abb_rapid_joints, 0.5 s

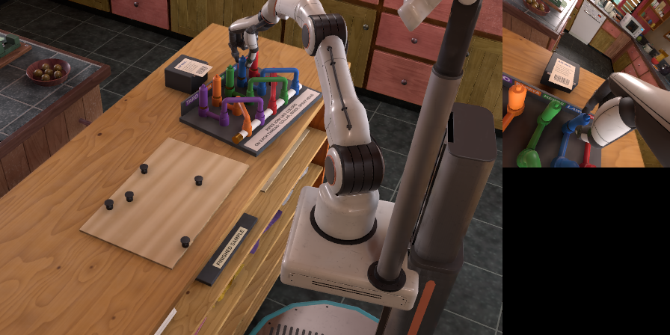R joints 64 53 58 19 48 -66, 499 -685 120, 1 -1 -100, 87 -50 1, 15, tips 21 40 177, 22 88 178, 10 64 99, -14 59 88, -31 58 79. Torso joints 575. Base. Camera 84 1125 1234, 15 -74 -65, -97 -23 5
MoveAbsJ [64.0,52.9,57.6,18.9,47.8,-65.5], vmax, fine, tool0;
g_MoveTo 14.8;
Set_thumb [20.7,39.8,176.5];
Set_index [22.3,87.8,178.4];
Set_middle [9.7,63.9,98.6];
Set_ring [-13.7,58.9,88.0];
Set_little [-30.6,57.8,79.4];
Set_torso [574.8];
Set_base [0.0,0.0,0.0];

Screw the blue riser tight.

MoveAbsJ [63.9,52.9,57.5,18.7,47.9,-65.4], vmax, fine, tool0;
g_MoveTo 3.0;
Set_thumb [2.5,48.8,175.6];
Set_index [41.0,79.6,177.6];
Set_middle [9.7,63.8,98.2];
Set_little [-31.1,57.8,79.6];
Set_base [0.0,0.1,0.0];
